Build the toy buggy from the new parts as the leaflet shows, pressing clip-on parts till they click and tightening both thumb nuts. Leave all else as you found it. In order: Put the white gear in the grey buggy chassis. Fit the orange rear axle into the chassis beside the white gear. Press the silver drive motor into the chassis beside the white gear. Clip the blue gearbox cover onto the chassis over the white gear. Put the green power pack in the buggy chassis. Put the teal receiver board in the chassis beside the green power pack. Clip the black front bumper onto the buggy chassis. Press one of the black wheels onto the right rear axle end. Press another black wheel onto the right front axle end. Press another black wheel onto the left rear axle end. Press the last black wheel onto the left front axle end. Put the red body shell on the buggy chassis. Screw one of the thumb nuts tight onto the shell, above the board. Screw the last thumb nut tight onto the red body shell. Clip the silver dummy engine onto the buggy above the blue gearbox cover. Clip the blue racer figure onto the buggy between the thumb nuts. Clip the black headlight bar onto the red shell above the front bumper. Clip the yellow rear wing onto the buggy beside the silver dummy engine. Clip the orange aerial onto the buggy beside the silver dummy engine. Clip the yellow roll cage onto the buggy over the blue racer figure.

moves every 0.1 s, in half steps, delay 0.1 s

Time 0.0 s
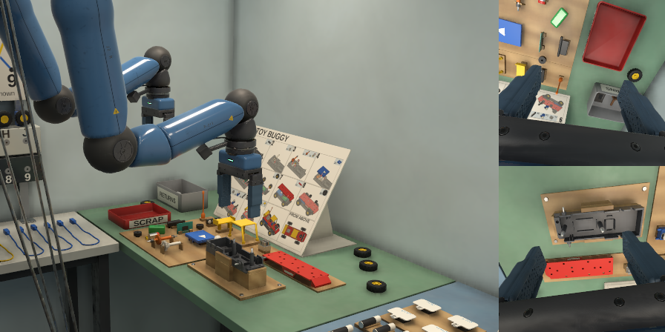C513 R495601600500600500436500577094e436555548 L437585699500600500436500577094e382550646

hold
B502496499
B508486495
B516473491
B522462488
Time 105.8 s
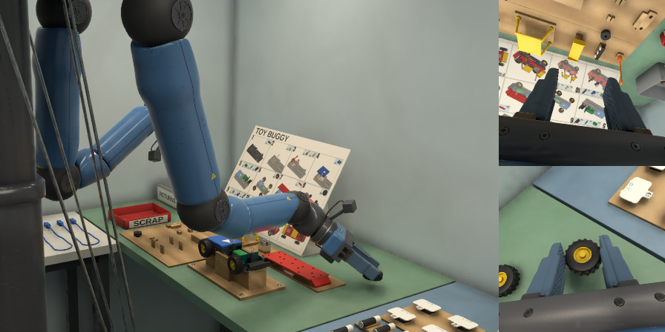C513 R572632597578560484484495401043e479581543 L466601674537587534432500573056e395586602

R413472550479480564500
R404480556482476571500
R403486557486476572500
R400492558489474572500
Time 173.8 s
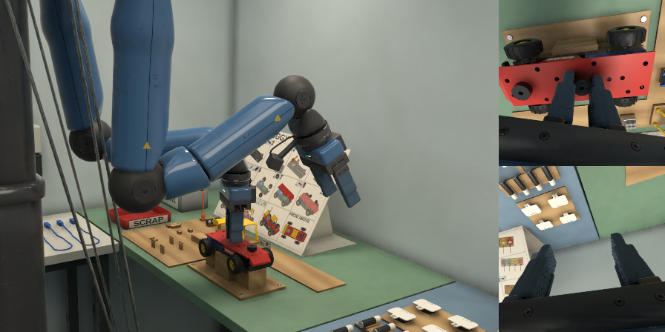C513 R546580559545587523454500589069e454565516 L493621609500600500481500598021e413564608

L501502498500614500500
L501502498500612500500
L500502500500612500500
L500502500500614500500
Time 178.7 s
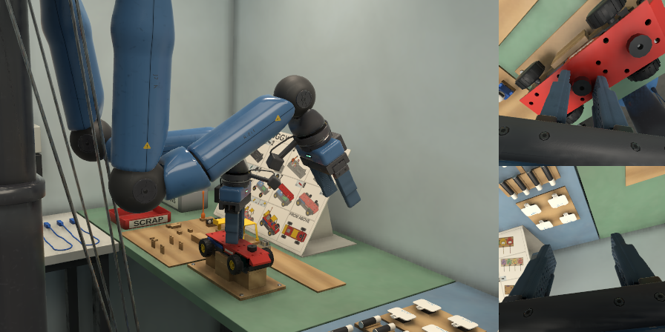C513 R546580559545587523454500589069e454565516 L493621609500600500477500403028e413564608

hold
hold
hold
L500500500500528500500
L500500500500574500500
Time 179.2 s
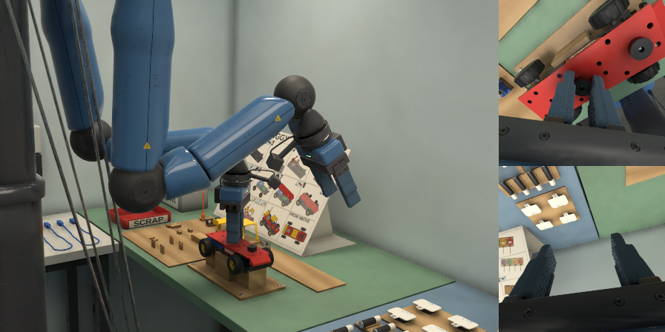C513 R546580559545587523454500589069e454565516 L493622609500600500475500403021e413564608

L500500500500606500500
L500500500500614500500
L500500500500616500500
L500500500500616500500
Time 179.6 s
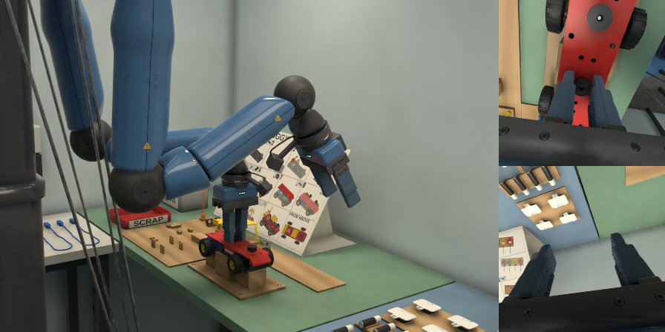C513 R546580559545587523454500589069e454565516 L493622609500600500414500450021e413564608

L500500500500616500500
L500500500500616500500
L500500500500616500500
L500500500500616500500
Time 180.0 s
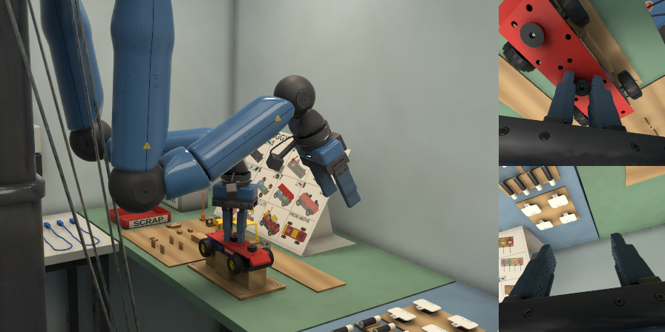C513 R546580559545587523454500589069e454565516 L493622609500600500407500536021e413564608

L500500500500616500500
L500500500500616500500
L500500500500616500500
L500500500500616500500
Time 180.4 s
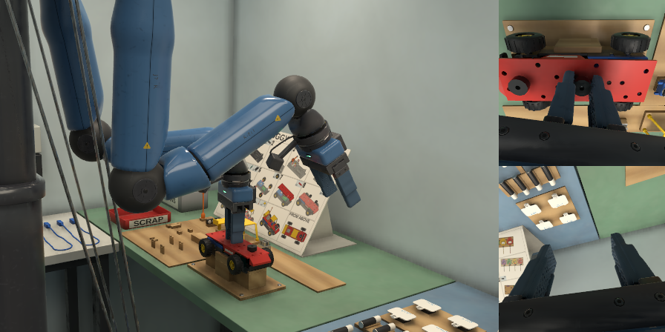C513 R546580559545587523454500589069e454565516 L493622609500600500469500595021e413564608

L500500500500616500500
L500500500500616500500
L500500500500616500500
L500500500500616500500
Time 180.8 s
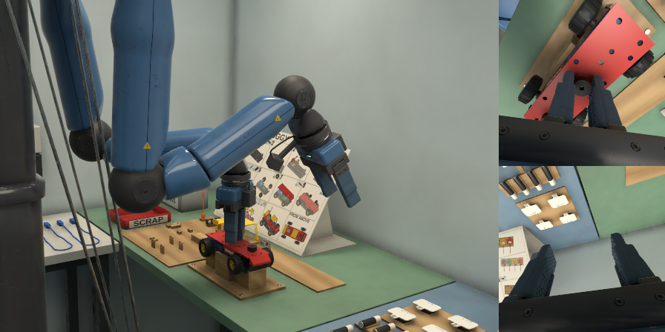C513 R546580559545587523454500589069e454565517 L493622609500600500555500584021e413564608

L500500500500616500500
L500500500500616500500
L500500500500616500500
L500500500500616500500
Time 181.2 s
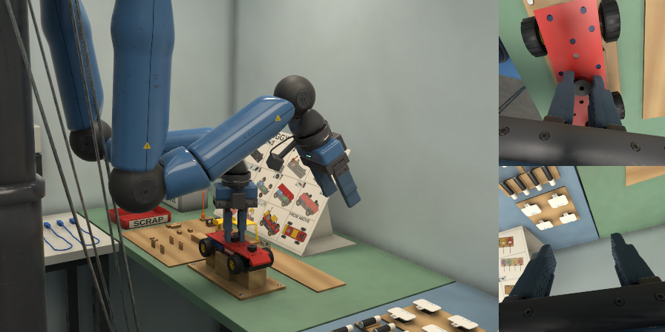C513 R546580559545587523454500589069e454565516 L493622609500600500600500510021e413564608

L500500500500616500500
L500500500500616500500
L500500500500616500500
L500500500500616500500
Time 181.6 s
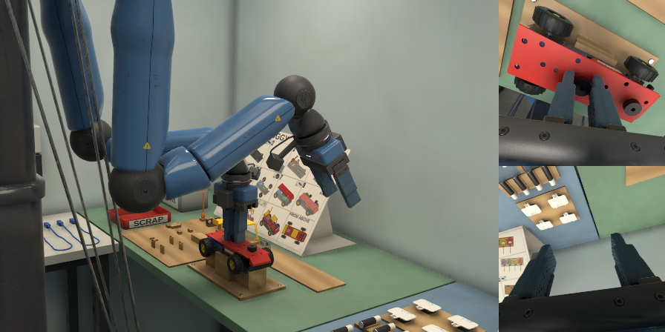C513 R546580559545587523454500589069e454565516 L493622609500600500570500429021e413564608

L500500500500590500500
L500500500500542500500
L500500500500510500500
hold
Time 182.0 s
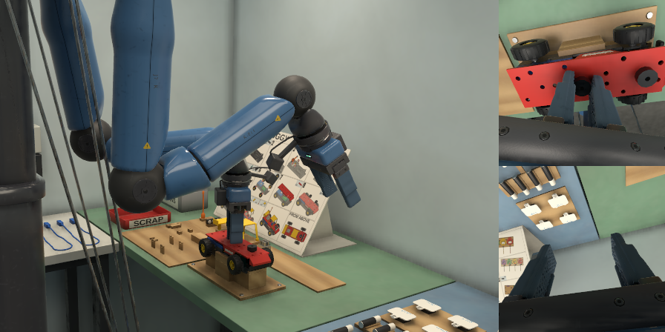C513 R546580559545587523454500589069e454565516 L493622609500600500525500403021e413564608

hold
L500500500500500500510
L500500500500500500509
hold
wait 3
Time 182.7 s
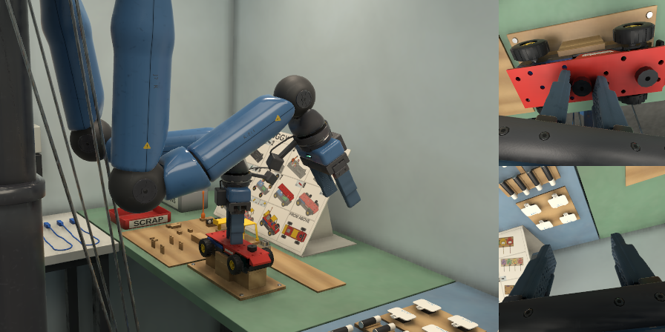C513 R546581559545587523454500589069e454565516 L493622609500600500525500403030e413564608

L500500500500474500500
L498500499500426500500
L500498500501394498500
L500498500500386500500
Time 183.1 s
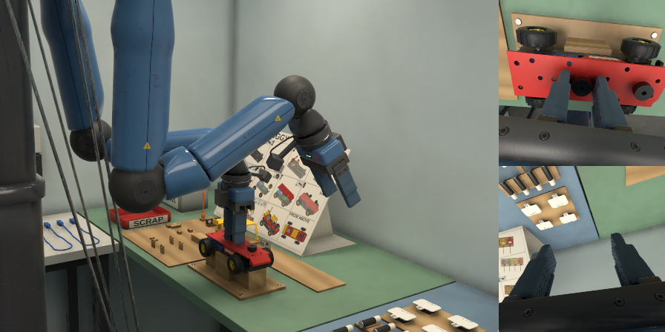C513 R546581559545587523454500589069e454565517 L493622609500600500558500419030e413564608

L500500500500384500500
L500500500500384500500
L498500499500384500500
L500500500500384500500
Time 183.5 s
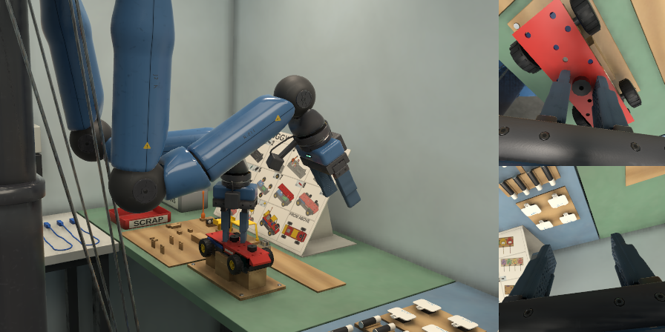C513 R546581559545587523454500589069e454565516 L493622609500600500600500494030e413564608

L500500500500384500500
L500500500500384500500
L500500500500384500500
L500498500500384500500
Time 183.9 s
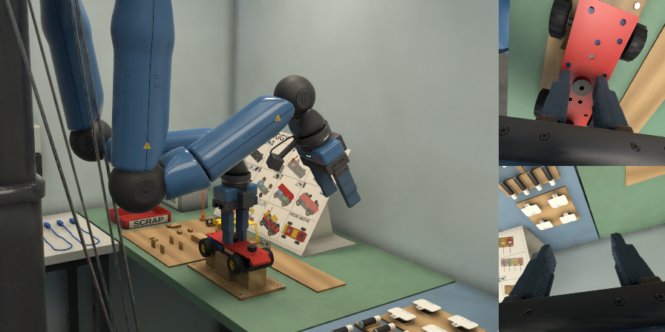C513 R546580559545587523454500589069e454565516 L493622609500600500567500574030e413564608

L500498500500384500500
L500500500500384500500
L500500500500384500500
L500500500500384500500
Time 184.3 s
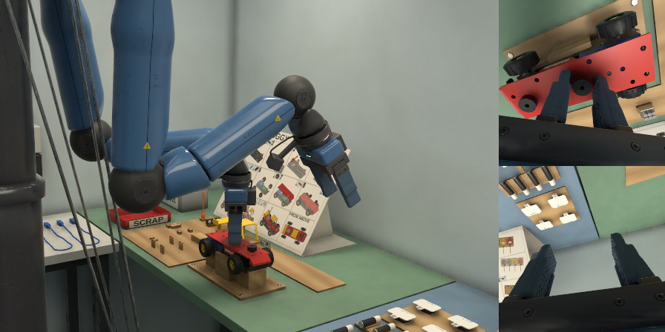C513 R546580559545587523454500589069e454565516 L493622609500600500484500599030e413564608

L499500502500384500500
L499500502498384499500
L500498500498384499500
L498498499500384500500
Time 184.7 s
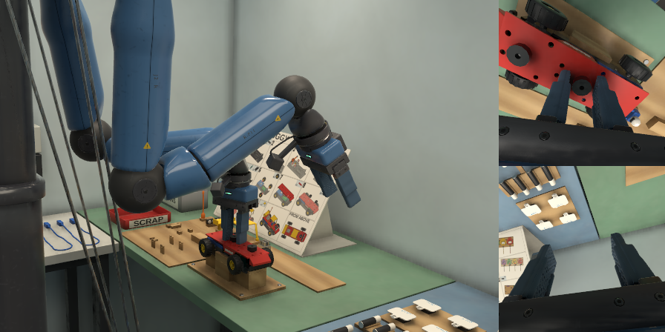C513 R546581559545587523454500589069e454565516 L493622609500600500413500549030e413564608

L498500499500384500500
L500500500500384500500
L500500500500384500500
L500500500500384500500
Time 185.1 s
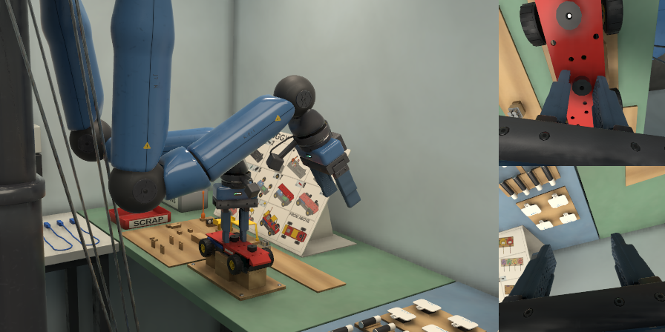C513 R546580559545587523454500589069e454565516 L493622609500600500407500463030e413564608

L500500500500384500500
L500500500500384500500
L500498500500412500470
L500498500500458500500
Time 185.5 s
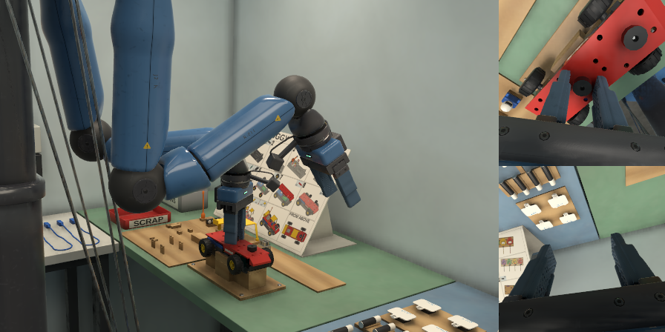C513 R546580559545587523454500589069e454565516 L493622609500600500468500405030e413564608

hold
hold
hold
L500500500
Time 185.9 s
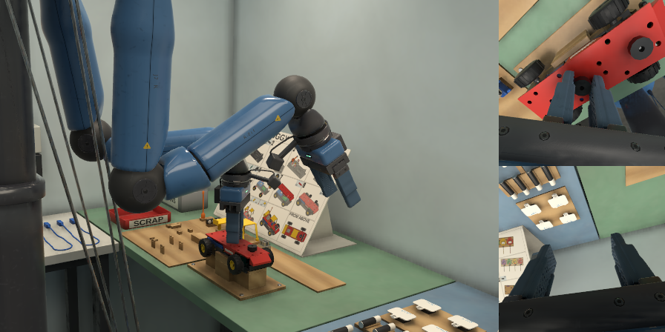C513 R546580559545587523454500589069e454565516 L493622609500600500478500403021e413564608

hold
hold
L500500500500526500500
L500500500500574500500
L500500500500606500500
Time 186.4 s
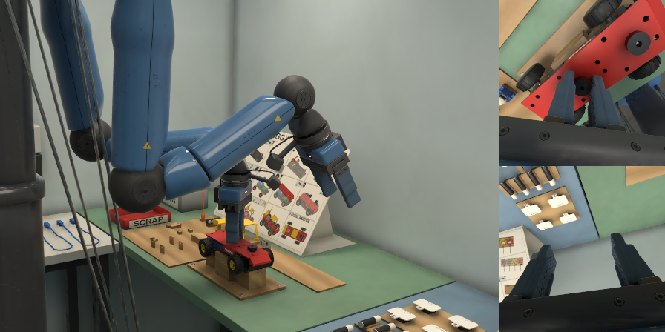C513 R546580559545587523454500589069e454565516 L493622609500600500462500407020e413564608

L500500500500614500500
L500500500500616500500
L500500500500616500500
L500500500500616500500
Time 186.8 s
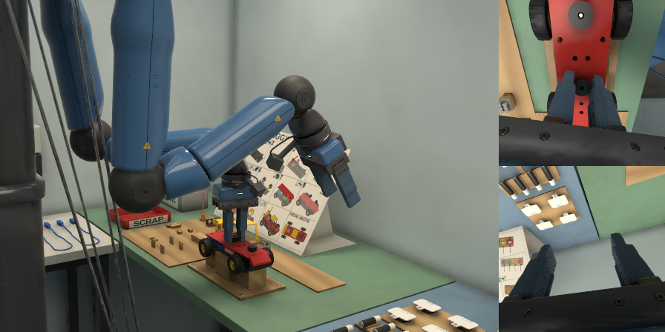C513 R546580559545587523454500589069e454565516 L493622609500600500405500470020e413564608

L500500500500616500500
L500500500500616500500
L500500500500616500500
L500500500500616500500
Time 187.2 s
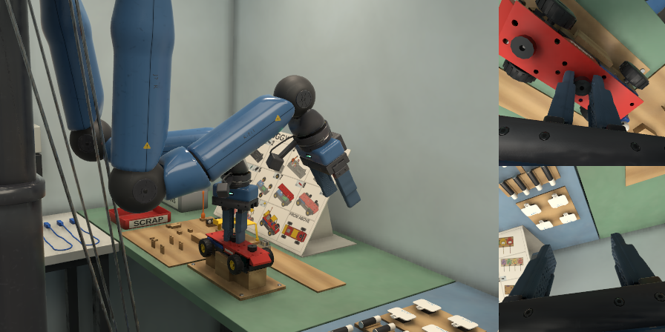C513 R546580559545587523454500589069e454565516 L493622609500600500417500556020e413564608

L500500500500616500500
L500500500500616500500
L500500500500616500500
L500500500500616500500
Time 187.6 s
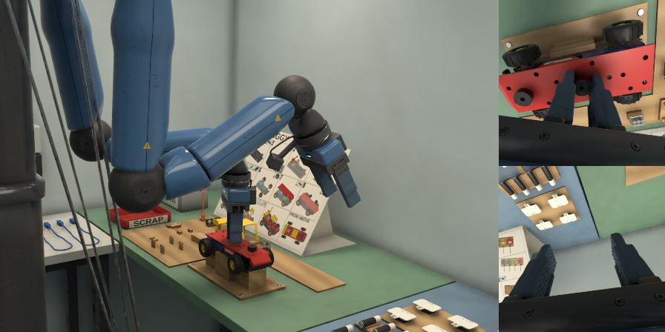C513 R546580559545587523454500589069e454565516 L493622609500600500491500600020e413564608

L500500500500616500500
L500500500500616500500
L500500500500616500500
L500500500500616500500
